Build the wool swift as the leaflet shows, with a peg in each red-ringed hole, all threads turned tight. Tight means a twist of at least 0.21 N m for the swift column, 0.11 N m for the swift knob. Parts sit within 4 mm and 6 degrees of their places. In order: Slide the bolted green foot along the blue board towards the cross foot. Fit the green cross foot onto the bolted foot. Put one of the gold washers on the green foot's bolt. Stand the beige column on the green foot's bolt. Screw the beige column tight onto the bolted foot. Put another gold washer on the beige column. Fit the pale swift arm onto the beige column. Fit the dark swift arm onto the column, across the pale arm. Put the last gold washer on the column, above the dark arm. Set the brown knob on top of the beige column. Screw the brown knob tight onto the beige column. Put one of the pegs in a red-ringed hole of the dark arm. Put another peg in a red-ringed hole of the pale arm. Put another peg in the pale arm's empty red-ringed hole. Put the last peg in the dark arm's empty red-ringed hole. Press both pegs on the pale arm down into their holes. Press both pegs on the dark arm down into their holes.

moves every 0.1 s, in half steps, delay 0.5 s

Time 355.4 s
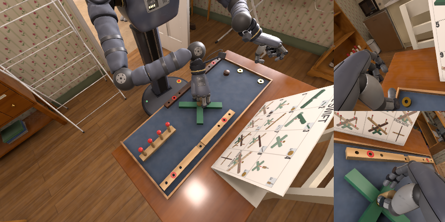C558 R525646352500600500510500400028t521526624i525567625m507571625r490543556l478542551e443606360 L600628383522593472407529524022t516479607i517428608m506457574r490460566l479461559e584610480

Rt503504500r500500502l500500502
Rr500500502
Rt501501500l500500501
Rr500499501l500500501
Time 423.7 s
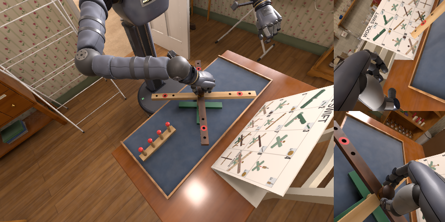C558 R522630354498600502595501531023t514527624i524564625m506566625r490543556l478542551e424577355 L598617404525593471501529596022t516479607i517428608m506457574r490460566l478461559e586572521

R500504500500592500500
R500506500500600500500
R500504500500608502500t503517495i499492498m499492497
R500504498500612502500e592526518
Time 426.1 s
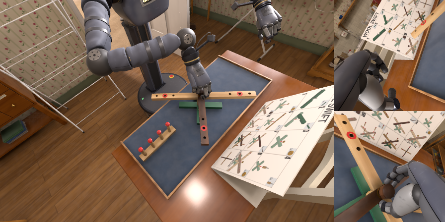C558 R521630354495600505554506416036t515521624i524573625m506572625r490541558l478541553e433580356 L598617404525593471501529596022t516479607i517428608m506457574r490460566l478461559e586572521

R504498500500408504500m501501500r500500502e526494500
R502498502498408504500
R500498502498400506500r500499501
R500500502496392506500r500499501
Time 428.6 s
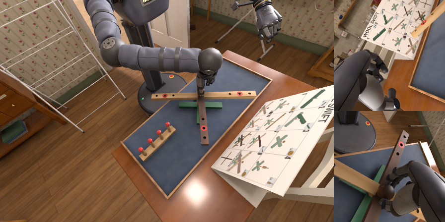C558 R522630353496598479519522596026t514526624i524567625m506567625r490541565l479539558e448573358 L598617404525593471501529596022t516479607i517428608m506457574r490460566l478461559e586572521

R500502496500604500500l500500498
R500502498500600500500e474504498
R498502498500600500500r500501498l500501498e486516502
R498502496500602500500
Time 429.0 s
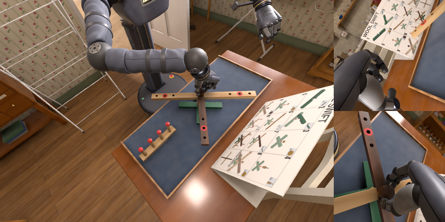C558 R522630353482598487578522558025t514527624i524567625m506567625r490540561l479540555e437574355 L598617404525593471501529596022t516479607i517428608m506457574r490460566l478461559e586572521

R498502496500606500500
R498502498500608500500t503514497r499501499l500501499
R498502498500608502500
R496502498500608502500e548506509
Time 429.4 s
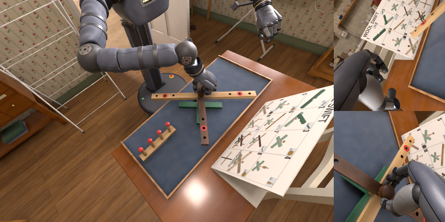C558 R522630353479598504595522479025t514527624i524567625m506567625r490540558l479540552e429574354 L598617404525593471501529596022t516479607i517428608m506457574r490460566l478461559e586572521

R496502498500610500500r500502499e554498509
R496502500500610500500
R496502500502608502500e558514519
R498502500502608502500e558488515
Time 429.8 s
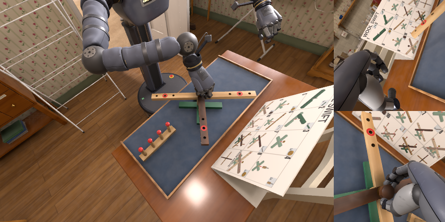C558 R522630353487598517560521422025t514527624i524567625m506567625r490541556l478541551e431576355 L598617404525593471501529596022t516479607i517428608m506457574r490460566l478461559e586572521

R496502502500606502500e556462509
R496502502500594502500e548456507
R498502502500578500500e536464507
R498502500500548500500
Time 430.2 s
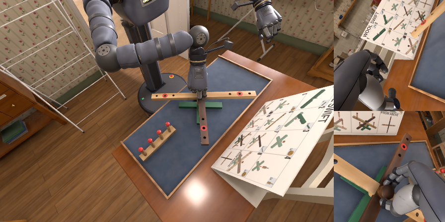C558 R521630353504598521484521404025t515527624i524567625m506566625r490543556l478541551e442578357 L598617404525593471501529596022t516479607i517428608m506457574r490460566l478461559e586572521

R498502500500518500500
Rt501515496m500496499
hold
Rt501513496
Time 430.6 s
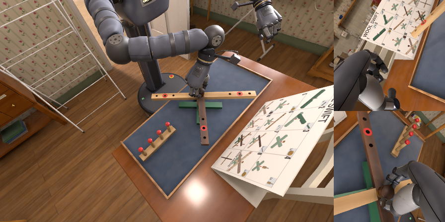C558 R521630353516598513423521439025t515526624i524566625m506566624r490543556l478541551e453572360 L598617404525593471501529596022t516479607i517428608m506457574r490460566l478461559e586572521

R500500498t501506499i499497500m500498500
R500498498t500499500i500501500m500500499
R500498500500480500500t500498500i500502500m500502500
R500498500498454500500t500498500i500503500m500503500e484486490
R502498498498428500500t500497500i500504500m500504500
R502498498500406500500t500497500
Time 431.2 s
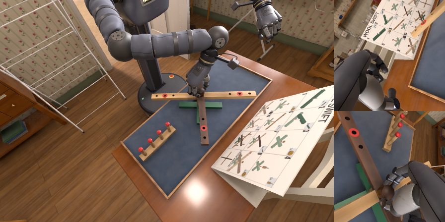C558 R521630353518598510415521451025t515526624i524566625m506566625r490543556l478541551e456570361 L598617404525593471501529596022t516479607i517428608m506457574r490460566l478461559e586572521

R502500498500394500500i500503500m500502500r500499501l500499501e448478479
R502500500500392500500r500499502l500499503
R502498500500392500500m500501501r500498506l501498506
R504498500500392500500m500501501r500499504e444484485
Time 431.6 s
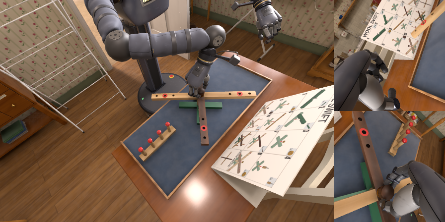C558 R521630353515598513429520433031t515523624i524569626m506569625r490543556l478541551e454569360 L598617404525593471501529596022t516479607i517428608m506457574r490460566l478461559e586572521

R502500502500392500500m500501500r500499507 Le502492498
R502500504502392500500r500499505l500500502
R502498502500394500500r500499503l500500502
R502500502500396500500r500500502e470494497
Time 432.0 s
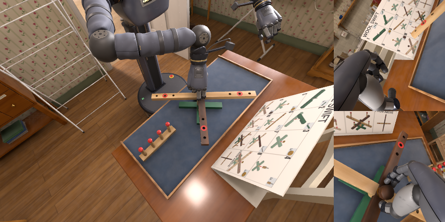C558 R521630353501598520497520402036t515521624i524573626m506571625r490542557l478540552e444565356 L598617404525593471501529596022t516479607i517428608m506457574r490460566l478461559e586572521

R502500502500400500500l500500502
R500500500500404500500e496500500
R500502502500406500500 Le500502500
R500498502500406500500
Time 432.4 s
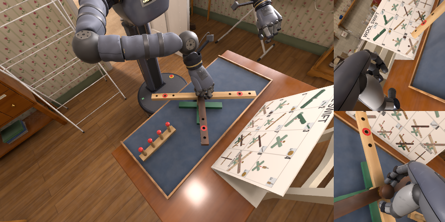C558 R522630354485598514569521431037t515521624i524573626m506572625r490540565l479539557e433562353 L598617404525593471501529596022t516479607i517428608m506457574r490460566l478461559e586571521

R498500504500404500500
R500498502500398500500e536516507
R498502504500392500500
R498500502500392500500
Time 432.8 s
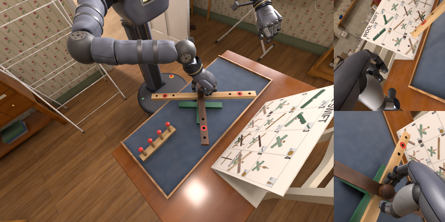C558 R521630353479598500598521495037t515521624i524573626m506573625r490540566l478539559e430562353 L598617404525593471501529596022t516479607i517428608m506457574r490460566l478461559e586570521

R498500502500394500500e562502515
R498500502500408500500
R498500500498430500500
R498500498498462502500
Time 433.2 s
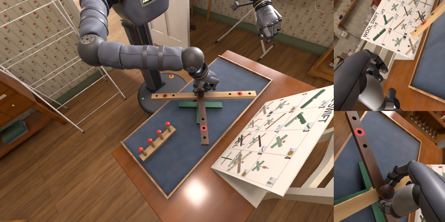C558 R522630353484598486575521563037t515521624i524573626m506573625r490540566l478539560e435566354 L598617404525593471501529596022t516479607i517428608m506457574r490460566l478461559e586571521

R498500498500486502500
R500500500500498500500
hold
hold
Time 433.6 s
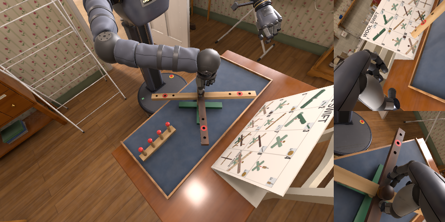C558 R522630354497598479515521597037t515521624i524573626m506573625r490540566l478539560e447567357 L598617404525593472501529596022t516479607i517428608m506457574r490460566l478461559e586571521

R498498500t500504500i500495500m500497500
Rt500505500i500494500m500496500
Rt500505500i500494500m500496500
Rt500504500i500494500m500496500
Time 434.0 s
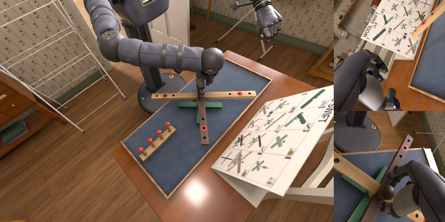C558 R522630354499598479504521598037t515521624i524573626m506573625r490540566l478539560e450568358 L598617404525593471501529596022t516479607i517428608m506457574r490460566l478461559e586571521

Rt500501500i500498499m501500500
R500502500500504500500t501506498i499496498m500498499r500500499l501500499
R500502498500526500500t501512497i499494498m500496498r500500497l501500497
R502502498500554500500t501515496i499492498m499494498
R502502498500582500500t502513497r500500497l501500497e456494485
